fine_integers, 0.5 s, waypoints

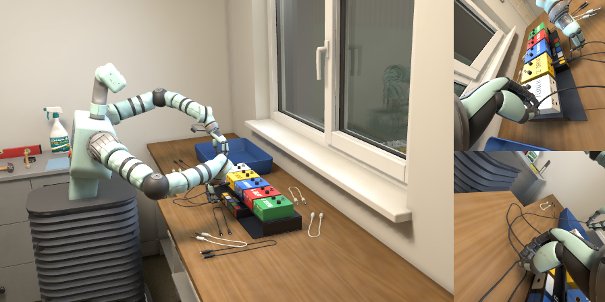R 480 -293 45, 0 1 -100, -5 100 1, 5, tips 13 30 104, 20 47 105, 6 47 105. L 598 -60 153, 0 0 -100, -54 84 0, 5, tips 13 -30 104, 21 -46 105, 5 -48 105. Base. Camera 8 -2089 804, 28 92 -29, 95 -31 -5
48035,-29268,4478,731,-31379,-177,485,1310,2963,10431,1987,4688,10531,622,4727,10492,59768,-6030,15328,8912,-30103,43,494,1281,-2972,10402,2077,-4642,10546,506,-4809,10532,0,0,0

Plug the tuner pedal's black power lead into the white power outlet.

49789,-29357,3215,598,-31485,-118,0,1459,4846,9658,1814,3791,10151,468,3659,9923,59797,-6070,15350,8917,-30106,35,0,1473,-4836,9639,1789,-3824,10146,425,-3953,10054,0,6,2
